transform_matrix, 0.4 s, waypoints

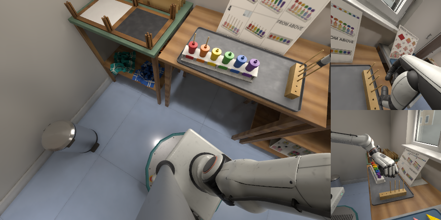R 665 -88 172, 7 -5 -100, 84 -54 9, 9, tips 24 45 155, 25 89 157, 9 61 105, -14 57 94, -30 56 84. Base. Camera -15 191 551, 28 23 -93, 63 -78 0
matrix: 0.539 0.839 0.074 0.665 0.843 -0.537 -0.047 -0.088 0.000 0.088 -0.996 0.172; gripper: 0.009; thumb: 0.024 0.045 0.155; index: 0.025 0.089 0.157; middle: 0.009 0.061 0.105; ring: -0.014 0.057 0.094; little: -0.030 0.056 0.084
base: 0.000 0.000 0.000

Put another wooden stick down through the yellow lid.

matrix: 0.546 0.834 0.084 0.671 0.838 -0.543 -0.061 -0.103 -0.006 0.103 -0.995 0.166; middle: 0.009 0.061 0.106; ring: -0.014 0.057 0.093
